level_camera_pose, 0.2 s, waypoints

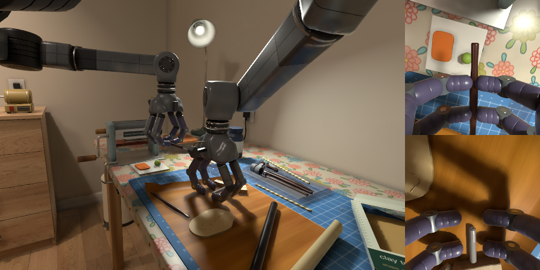R 42 295 566, 0 100 0, -72 0 69, 25, tips 22 -22 156, 22 22 156, -22 22 156, -22 -22 156. L -116 211 752, 0 100 0, 69 0 73, 2, tips 22 12 155, 22 -10 155, -22 -10 155, -22 13 155. Camera 1047, 1 22 98, 100 -4 0
R510574391500600500428500569025t500500500i500500500m500500500r500500500 L471553438500600500569500573002t500500500i500500500m500500500r500500500

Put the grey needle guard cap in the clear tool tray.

R510574391500600500427500569025t500500499 L471553438500600500569500573000t500485491i500529475m500528477r500473483
